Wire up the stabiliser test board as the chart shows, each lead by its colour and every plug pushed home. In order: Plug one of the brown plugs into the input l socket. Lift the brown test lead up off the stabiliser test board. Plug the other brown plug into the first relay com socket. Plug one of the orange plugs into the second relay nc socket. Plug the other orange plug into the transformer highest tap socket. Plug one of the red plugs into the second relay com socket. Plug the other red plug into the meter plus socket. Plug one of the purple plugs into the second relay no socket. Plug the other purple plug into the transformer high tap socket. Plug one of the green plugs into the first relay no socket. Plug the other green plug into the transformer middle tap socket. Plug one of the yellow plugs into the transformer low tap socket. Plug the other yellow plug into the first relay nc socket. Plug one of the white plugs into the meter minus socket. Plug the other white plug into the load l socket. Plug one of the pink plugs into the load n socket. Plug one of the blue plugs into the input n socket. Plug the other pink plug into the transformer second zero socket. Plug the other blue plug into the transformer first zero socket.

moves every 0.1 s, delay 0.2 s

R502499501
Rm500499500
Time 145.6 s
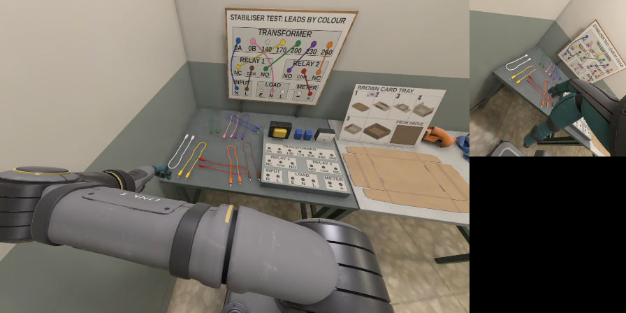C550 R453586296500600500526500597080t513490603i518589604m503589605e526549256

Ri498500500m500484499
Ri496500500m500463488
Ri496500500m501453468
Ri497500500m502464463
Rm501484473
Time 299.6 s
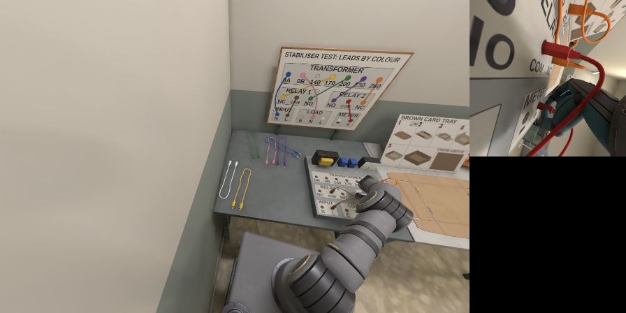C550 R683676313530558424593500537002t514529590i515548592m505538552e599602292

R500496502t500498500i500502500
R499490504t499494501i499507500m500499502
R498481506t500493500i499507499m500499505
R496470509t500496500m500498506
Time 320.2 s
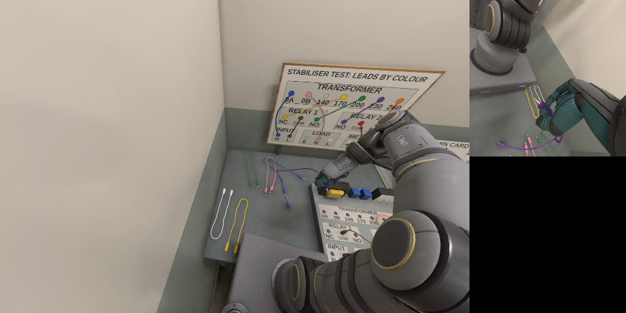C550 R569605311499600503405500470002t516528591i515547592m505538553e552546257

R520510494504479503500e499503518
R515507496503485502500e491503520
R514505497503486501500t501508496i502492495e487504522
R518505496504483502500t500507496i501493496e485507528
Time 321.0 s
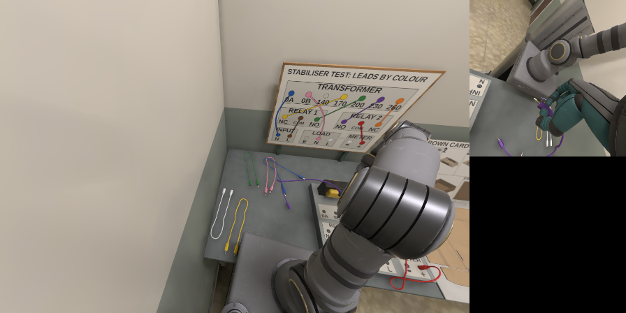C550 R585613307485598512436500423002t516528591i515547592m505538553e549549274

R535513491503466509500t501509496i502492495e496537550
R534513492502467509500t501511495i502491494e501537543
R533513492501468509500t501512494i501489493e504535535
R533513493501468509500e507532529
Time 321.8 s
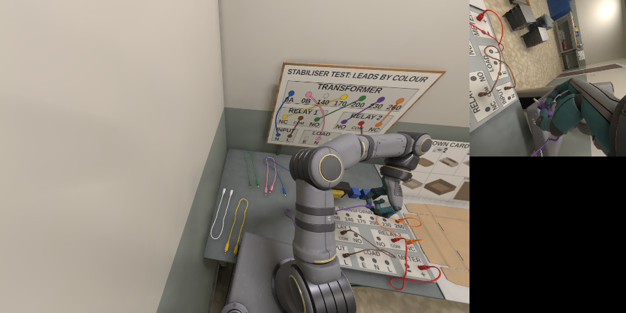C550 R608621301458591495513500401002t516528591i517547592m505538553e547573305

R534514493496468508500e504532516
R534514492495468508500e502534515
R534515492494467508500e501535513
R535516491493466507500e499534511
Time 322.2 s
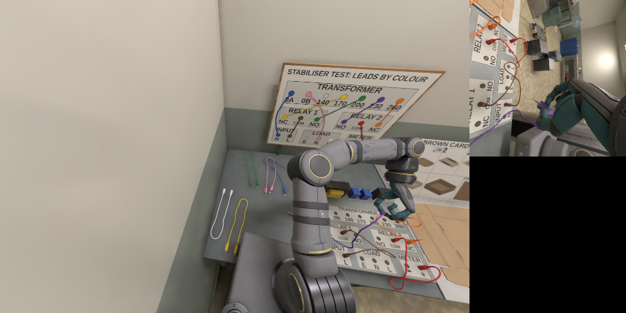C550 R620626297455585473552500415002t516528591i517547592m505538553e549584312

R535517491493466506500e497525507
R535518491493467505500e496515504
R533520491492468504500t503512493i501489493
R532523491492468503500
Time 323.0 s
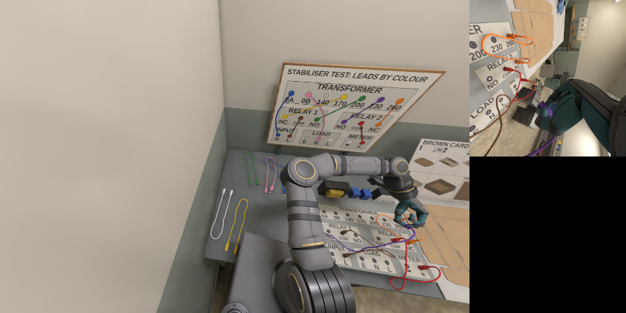C550 R645638290485570430598500480002t518527591i516547591m505538553e548598316

R510553496491467498500
R502555498493472498500
R498553499496481499500
R498545499499490500500
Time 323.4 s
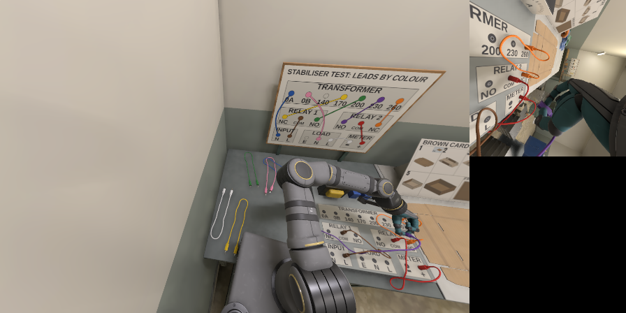C550 R654653288516561422598500520002t518528590i517547591m505538553e546600317

R499536499
R500524500
R500513500t500511495i500491495
Rt500507497i499494497
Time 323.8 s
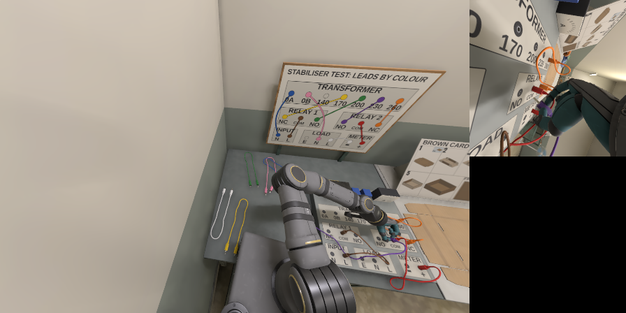C550 R654669287531557424593500537002t518528590i517547592m505538553e545608318

Rt500506497i499495497
hold
Ri501496498
hold
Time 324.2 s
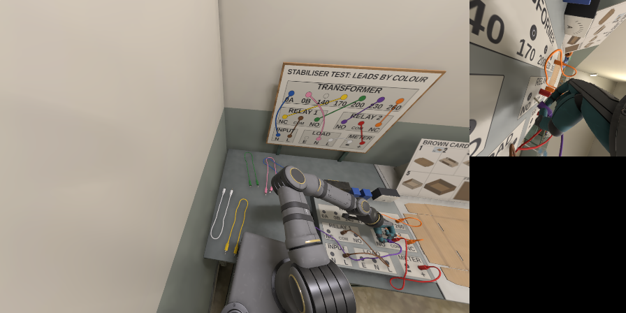C550 R654672288531558424593500537002t517527591i515547592m505538553e545611318

hold
R500499499
hold
hold
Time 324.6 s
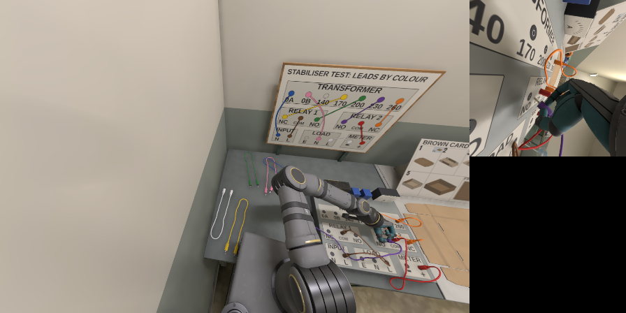C550 R654672287531558424593500537002t517528590i516547592m505538553e545610318

hold
R498501500
R496501501
R496502501
R498502501
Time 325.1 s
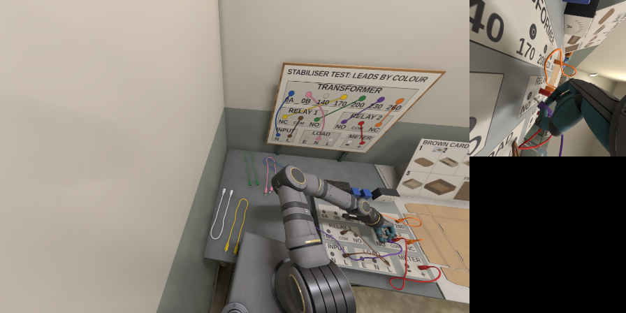C550 R654672287531558424593500537002t517528590i516547592m505538553e545610318

R500503501
R501503500
R501503500
R502503499
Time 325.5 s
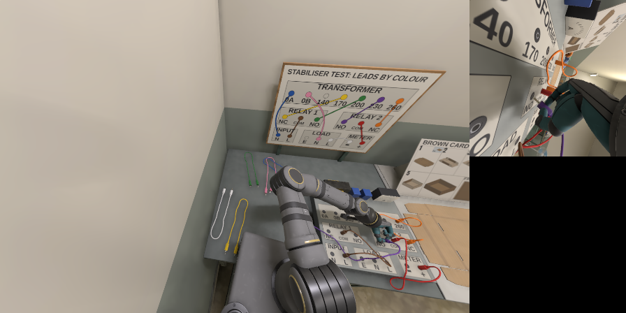C550 R653673288531558424593500537002t517528590i516547592m505538553e544611318

R501503500
R500503501
R499501503
R499500506
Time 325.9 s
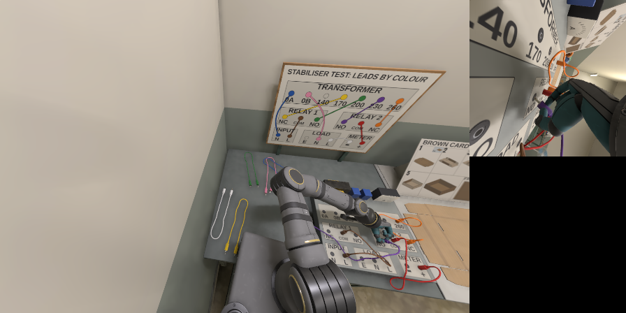C550 R653674287531558424593500537002t517528590i516547592m505538553e544612318

R498500508i501494497
R498500509
R499500507t500507497i501493496
Rt501508496i502491494
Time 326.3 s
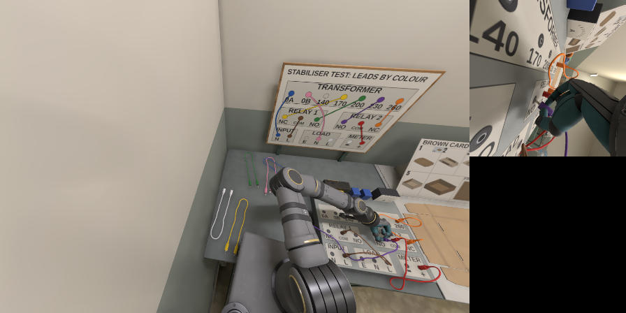C550 R653674289531558424593500537002t517528590i516548592m505538553e544612318

Rt501507497i502492495
Rt501508496i502491494
Rt501509496i501490493
Rt501511495i501488492
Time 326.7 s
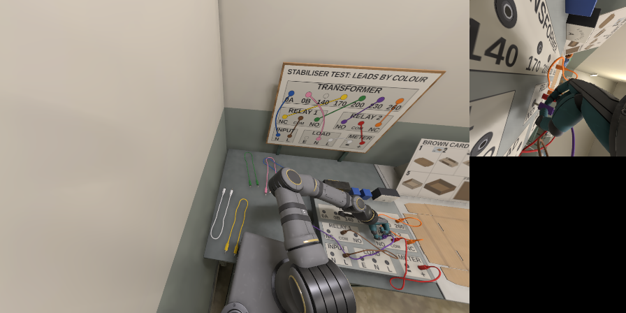C550 R652674291531558424593500537002t517528590i516548593m505538553e543613318

Rt501512494
Rt501508496i502491494
Rt501510495i501490493
Ri501488492
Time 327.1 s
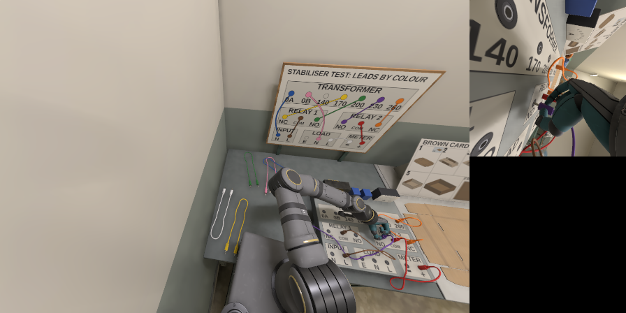C550 R652674291531558424593500537002t517528591i517548592m505538553e543613318

Rt501512494i500487491
R499500501t502517490i502483488
R500501502t502518489
R500502502t502514492i503488492
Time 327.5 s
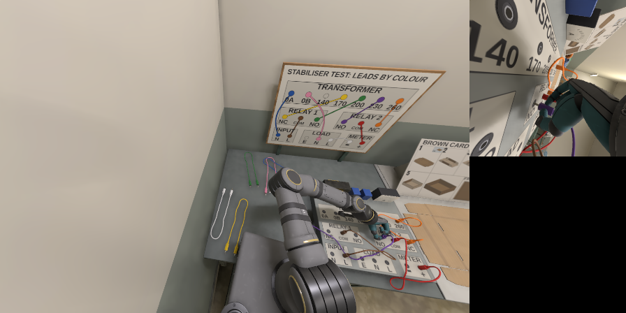C550 R652675291531558424593500537003t516527591i515547592m505538553e543613318

R500504502t501512494i502490494m500500499
R500506502t502514493i503488492
R500508502t502516491i503486490
R500509501t503518489i504484488
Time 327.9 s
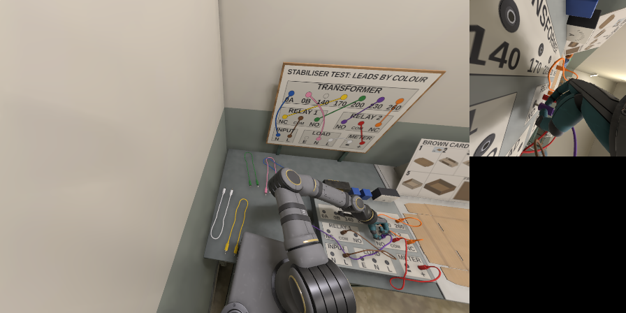C550 R652675291531558424593500537003t516527591i515547592m505538553e543613318

R500509501t504520488i505482487m500500501
R500508500t505521487i505481486
Rt505521486
hold
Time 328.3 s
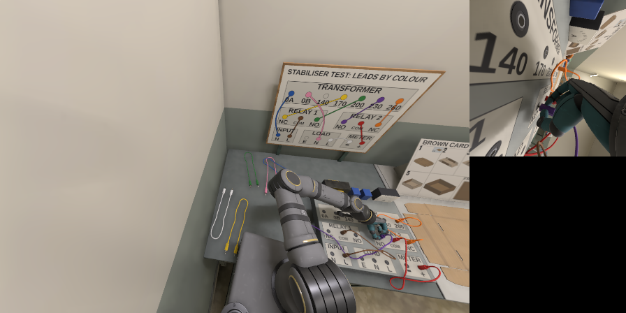C550 R653677292531558424593500537003t514527591i515548592m506538552e543615318

hold
R499503501
R499504501
hold
hold
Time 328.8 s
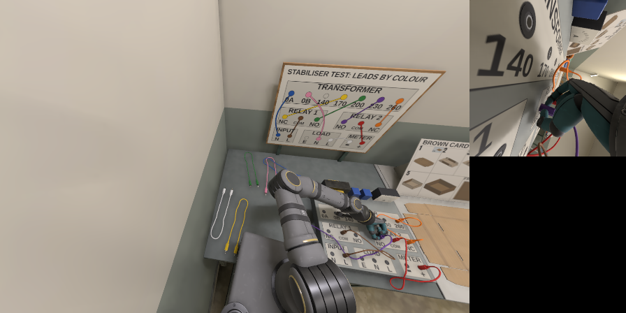C550 R652678292531558424593500537002t514528591i515548592m505538553e543616318

R500501500t504517490i503485490
R500498499500500500500t501506497i501494497
Rt500499500i500501500
R500498500t500498500
R500497501t500498500i500502500
R499496502t500497500i500503500
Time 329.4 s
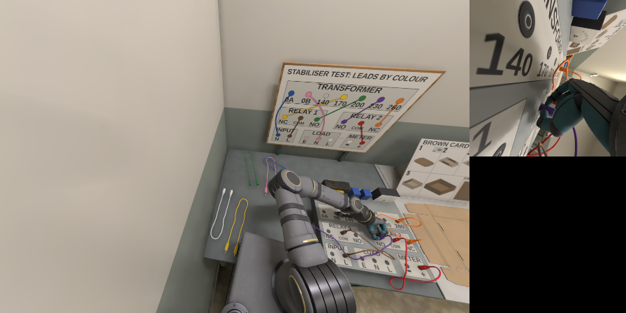C550 R652678291531558424593500537003t515527591i515548592m505538553e543615318

R497491507t500495500i499507500m500500501
R495484512i499508500m500499505
R494472516t500497499m500498506
R494463517m500499506
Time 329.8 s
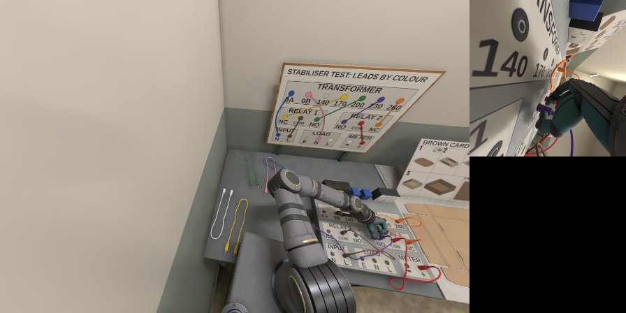C550 R652676292531558424593500537008t514524591i515552592m505538553e542614318

R495455515m500500505
R496451512
R497447508
R498455504500501499500
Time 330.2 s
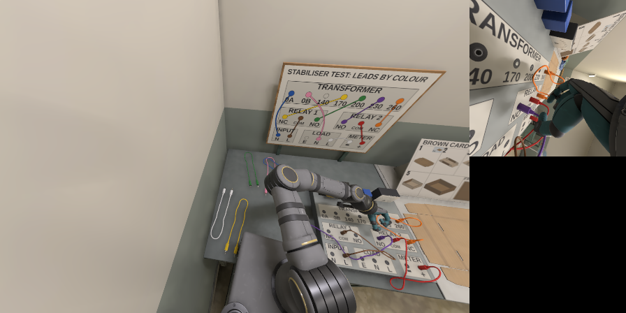C550 R650664298531558425593499538013t514521590i514558592m505536560e538607317

R499473502
hold
hold
hold
